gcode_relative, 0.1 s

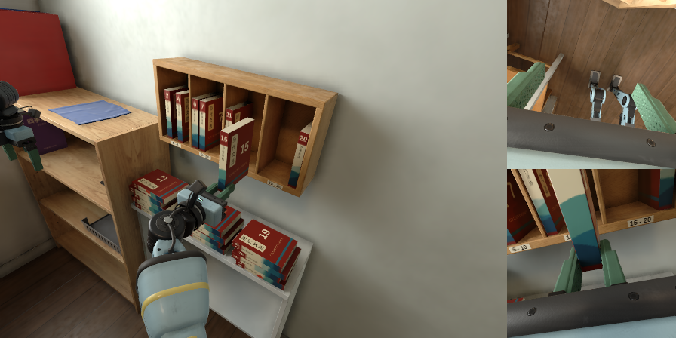R 609 -407 301, 99 -14 0, -14 -99 -1, 23. L 505 248 222, 0 0 -100, 0 -100 0, 110. Base. Camera 128 -628 685, 82 25 -52, 36 -93 12

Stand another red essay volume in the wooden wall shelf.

T1 G91 G1 X0.0 Y0.0 Z0.0 A0.0 B0.0 C0.0 S0.0
